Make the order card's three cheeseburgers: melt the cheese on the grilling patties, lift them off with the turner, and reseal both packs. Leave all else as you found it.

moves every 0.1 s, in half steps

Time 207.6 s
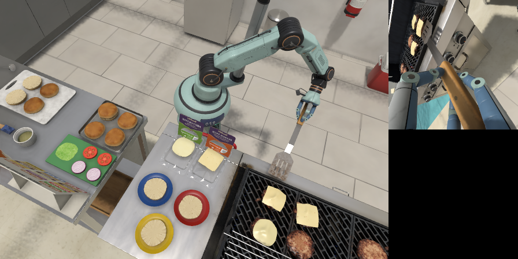C557 R654756435466565432529576559013t500472645i504507646m495506646e609658472

hold
Rm540477452
hold
hold
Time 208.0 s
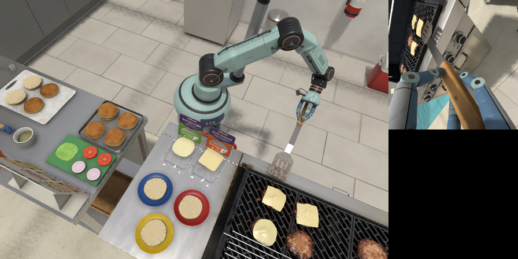C557 R654756435466565432529576559013t500472645i504507646m495506646e609658472

hold
hold
hold
hold
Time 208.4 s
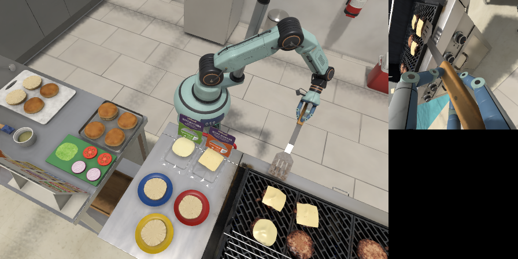C557 R654756435466565432529576559013t500472645i504507646m495506646e609658472

hold
hold
hold
hold
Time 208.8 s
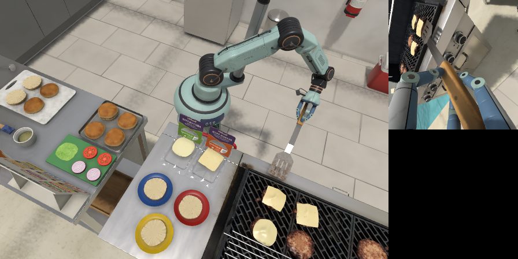C557 R654756435466565432529576559013t500472645i504507646m495506646e609658472

hold
hold
hold
hold
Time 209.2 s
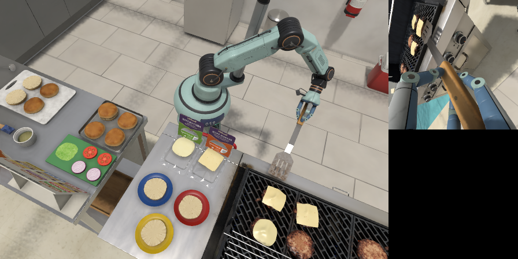C557 R654756435466565432529576559013t500472645i504507646m495506646e609658472

hold
hold
hold
hold
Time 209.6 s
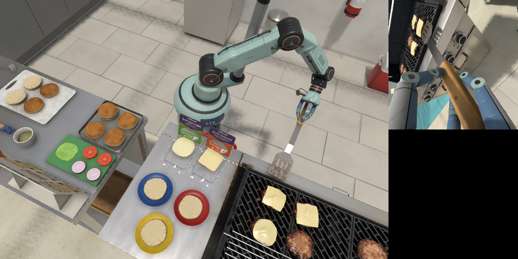C557 R654756435466565432529576559013t500472645i504507646m495506646e609658472

hold
hold
hold
hold
